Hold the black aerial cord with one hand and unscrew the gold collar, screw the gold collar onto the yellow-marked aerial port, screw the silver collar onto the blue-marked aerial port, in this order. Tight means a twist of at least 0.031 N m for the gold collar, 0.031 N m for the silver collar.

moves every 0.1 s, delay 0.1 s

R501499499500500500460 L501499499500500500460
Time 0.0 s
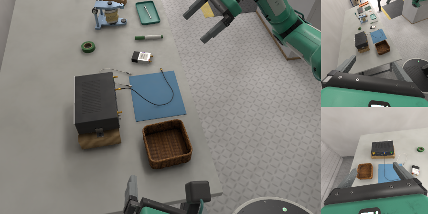C553 R529630422427562471464501593110e624666466 L507621299488561578591538484110e553653202

R500501499500500500460 L501502502500499500460
R498506500500500499460 L502506508501498499460
R496512501500499498460 L501512516502496497460
R493517502499499497467 L500517522502494496474
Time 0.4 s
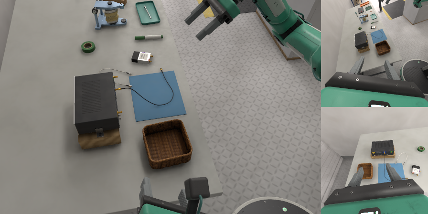C553 R528632422428563471464502593059e625666466 L507623301487561578592537486051e553654203

R490522503499499496500 L500522529503492496500
R488527504499499495500 L500527535504490495500
R487530504499499495500 L500530539504489494500
R487531503500499495500 L500530539505489494500
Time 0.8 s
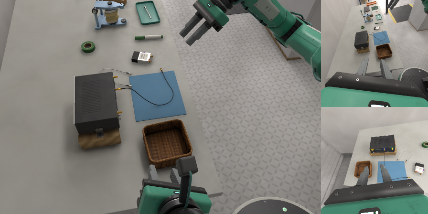C553 R523643424433567469463506593036e626668465 L506634315482559579595530500036e553660208

R487530503500499495500 L500530539505489494500
R487530503499499495500e500493503 L499530539505489493500e501524528
R487530503499499494500 L499529539505489494500e502525530
R487531503499499494500 L499530540506489494500
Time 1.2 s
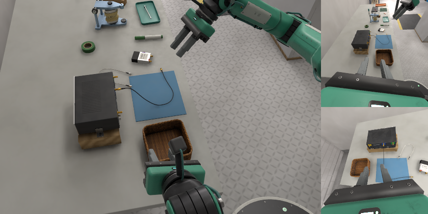C553 R516657426439572467462510592036e627667465 L505647333475555579597520517036e552669219

R487530503500499495500 L498529539506490494500
R487530503500499495500 L498529538506490494500
R487530502499499495500 L498530539506490494500
R488529501499499495500 L498529539506490494500
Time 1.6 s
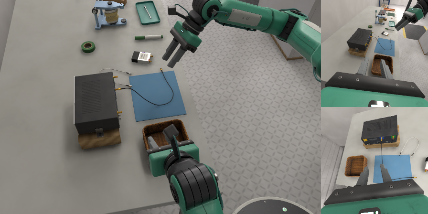C553 R510671427446576465461514591036e625663467 L504661350467551580594508533036e554680232

R488529501500500495500 L498529539506490494500
R487530501500499495500 L497529540507490494500
R487530500499499495500e484478506 L496528539507490494500
R487530500499499495500 L496529539507490493500
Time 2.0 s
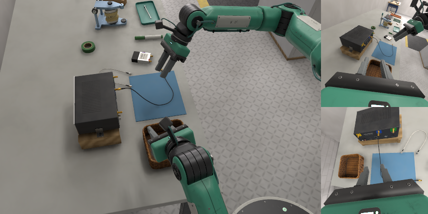C553 R503684428453580463461518590036e620658469 L502674368461547579588495546036e559689247

R487530499500499495500 L495529539507490494500
R488530498500499495500 L494528540508491494500
R489527497500500495500 L493525537507492494500e509503533
R491523496500500496500 L493521530506493495500e501496524
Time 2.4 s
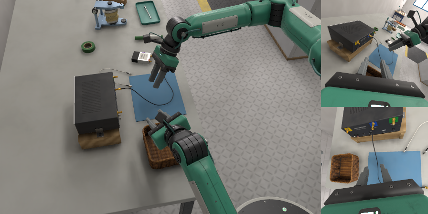C553 R497698428460584462462522590036e611648471 L499686386455542579580481556036e567696265

R494517494500499497500 L493515522505494497500e497492516
R496511494500499498500 L494510515504496498500e497492513
R498506495 L496505508502497499500e499494510
L498502502e500497506
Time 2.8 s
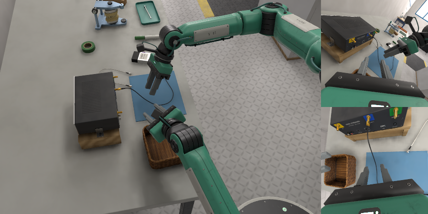C553 R494705427464585462462524589036e606656468 L496693395451540578575474561036e567694272

R502499499500500500500 Le499498503
hold
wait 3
R501498499 L502498499
R502497499 L502497499
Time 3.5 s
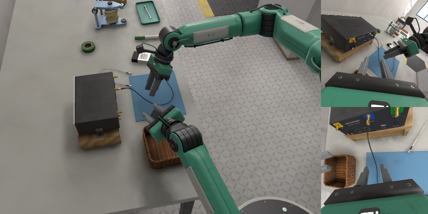C553 R494706426464585462462524589036e605657467 L495693396450540577574473561036e567693273

hold
R502498499
hold
hold
R500502498500500500496
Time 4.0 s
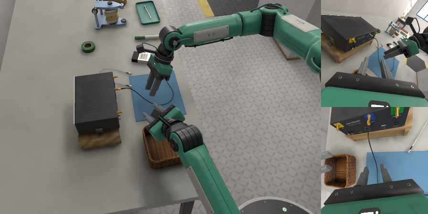C553 R494705426464585461462524589036e605656467 L495693396450540577574473561036e567693273

R499505496500499500500
R497510495501498501500
R495513495501498501500
R495515494501498501500
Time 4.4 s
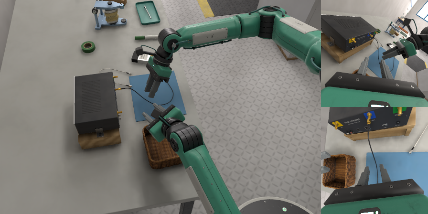C553 R493708425465585461461524589032e604659466 L495693396450540577574474561036e567693273

R495513494501498501500
R497511495501498501500
R498507496
R500503498
